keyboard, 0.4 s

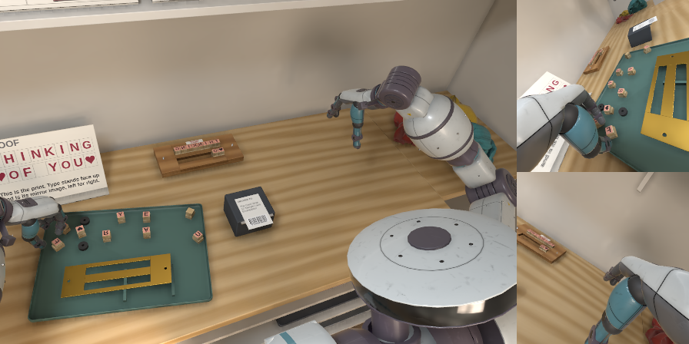R 356 772 950, 0 100 0, -39 0 92, 119, tips 21 -14 152, 30 130 154, 6 130 155. L -434 954 616, 0 100 0, -52 0 -86, 16, tips 21 -33 153, 23 -84 155, 9 -54 93. Base. Camera 1018, 9 72 69, 99 -12 0

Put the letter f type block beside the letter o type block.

L> d7 f12 w5 e1 x1
